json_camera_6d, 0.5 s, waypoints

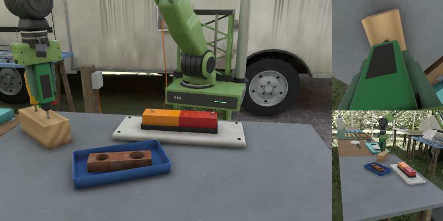R -337 -48 809, 1 94 35, -71 26 -66, 41. Base. Camera 383, -1 -94 -35
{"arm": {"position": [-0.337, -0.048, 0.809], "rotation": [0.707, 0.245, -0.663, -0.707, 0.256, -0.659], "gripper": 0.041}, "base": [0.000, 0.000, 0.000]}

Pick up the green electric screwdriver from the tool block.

{"arm": {"position": [-0.333, -0.109, 0.787], "rotation": [0.707, 0.245, -0.663, -0.707, 0.257, -0.659], "gripper": 0.032}, "base": [0.000, 0.000, 0.000]}
